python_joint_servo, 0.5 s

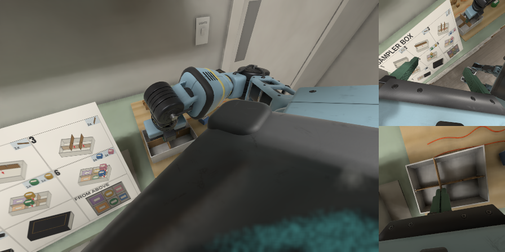R joints 84 53 -68 136 -117 104 99, 388 -234 968, 26 -11 -96, -39 -92 0, 1. L joints 107 47 -36 139 -77 99 18, 328 146 1232, 41 -45 -80, -90 -33 -28, 110. Torso joints 461. Base. Head -49 49. Camera 130 -59 1375, 43 -50 -76, -76 -65 0
right.servo_j([1.460, 0.930, -1.189, 2.378, -2.034, 1.818, 1.720])
right.gripper.move(0.001)
left.servo_j([1.871, 0.821, -0.622, 2.426, -1.347, 1.725, 0.313])
left.gripper.move(0.110)
torso.move(0.461)
base.move(0.000, 0.000, 0.000)
head.move(-0.861, 0.856)

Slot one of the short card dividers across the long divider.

right.servo_j([1.432, 0.933, -1.207, 2.372, -2.074, 1.796, 1.715])
right.gripper.move(0.000)
